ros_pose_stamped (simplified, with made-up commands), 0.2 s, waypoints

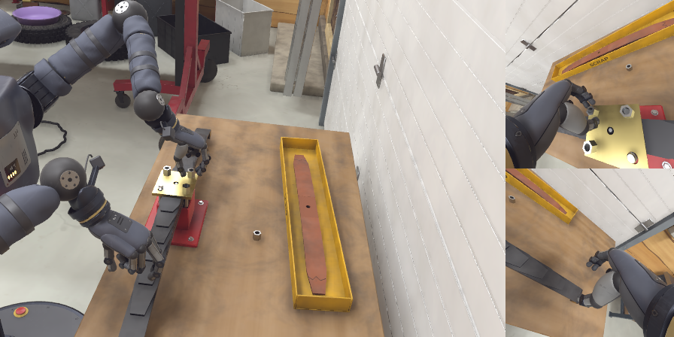R 493 -286 201, 0 0 -100, 100 0 0, 61, tips 15 9 125, 24 85 126, 6 85 126, -10 40 66, -22 39 60. L 517 150 147, 0 -1 -100, -87 -49 0, 27, tips 15 -26 124, 23 -67 125, 6 -67 125, -10 -41 66, -21 -39 59. Base. Camera 731 -982 892, -4 85 -53, 99 10 8
right_pose: {position: {x: 0.4928, y: -0.2864, z: 0.2005}, orientation: {x: 0.707, y: 0.707, z: -0.001, w: 0.001}}
right_gripper: {position: 0.0614}
right_thumb: {thumb_x: 0.0151, thumb_y: 0.0086, thumb_z: 0.1245}
right_index: {index_x: 0.0239, index_y: 0.0850, index_z: 0.1256}
right_middle: {middle_x: 0.0063, middle_y: 0.0849, middle_z: 0.1256}
right_ring: {ring_x: -0.0101, ring_y: 0.0403, ring_z: 0.0657}
right_little: {little_x: -0.0217, little_y: 0.0388, little_z: 0.0597}
left_pose: {position: {x: 0.5175, y: 0.1495, z: 0.1471}, orientation: {x: 0.864, y: -0.504, z: 0.003, w: 0.001}}
left_gripper: {position: 0.0267}
left_thumb: {thumb_x: 0.0150, thumb_y: -0.0257, thumb_z: 0.1242}
left_index: {index_x: 0.0233, index_y: -0.0673, index_z: 0.1254}
left_middle: {middle_x: 0.0063, middle_y: -0.0674, middle_z: 0.1251}
left_ring: {ring_x: -0.0097, ring_y: -0.0405, ring_z: 0.0659}
left_little: {little_x: -0.0212, little_y: -0.0388, little_z: 0.0595}
base: {forward: 0.0000, left: 0.0000, turn_left: 0.000}

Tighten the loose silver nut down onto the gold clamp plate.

right_pose: {position: {x: 0.4926, y: -0.2871, z: 0.2001}, orientation: {x: 0.707, y: 0.707, z: -0.001, w: 0.000}}
right_thumb: {thumb_x: 0.0152, thumb_y: 0.0088, thumb_z: 0.1245}
right_index: {index_x: 0.0237, index_y: 0.0845, index_z: 0.1256}
right_middle: {middle_x: 0.0063, middle_y: 0.0847, middle_z: 0.1256}
right_little: {little_x: -0.0210, little_y: 0.0389, little_z: 0.0591}
left_pose: {position: {x: 0.5180, y: 0.1488, z: 0.1469}, orientation: {x: 0.961, y: -0.278, z: -0.002, w: 0.001}}
left_gripper: {position: 0.0270}
left_index: {index_x: 0.0231, index_y: -0.0671, index_z: 0.1254}
left_middle: {middle_x: 0.0063, middle_y: -0.0675, middle_z: 0.1250}
left_ring: {ring_x: -0.0097, ring_y: -0.0406, ring_z: 0.0656}
left_little: {little_x: -0.0210, little_y: -0.0388, little_z: 0.0595}
